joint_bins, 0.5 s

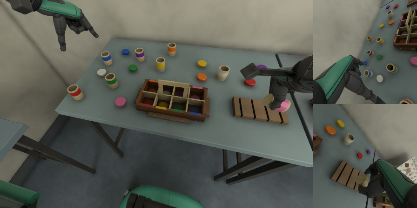R joints 104 64 -98 130 49 -87 70, 478 -234 90, -4 -25 -97, 99 -12 -1, 21, tips 15 22 124, 14 70 125, 7 45 62, -10 42 56, -22 42 51. L joints 90 85 -66 106 94 -65 -18, 520 379 189, 10 14 -98, -82 58 1, 69, tips 15 12 123, 15 -102 125, 6 -43 77, -10 -40 66, -22 -39 60. Torso joints 194. Base. Camera 158 20 429, 56 18 -81, 24 -97 -5

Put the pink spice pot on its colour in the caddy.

132 119 121 130 118 120 130 13 128 128 128 128 128 128 128 128 128 128 128 128 128 128 128 129 123 131 131 132 127 135 136 128 116 129 128 141 130 128 128 128 128 128 128 128 128 128 129 128 128 128
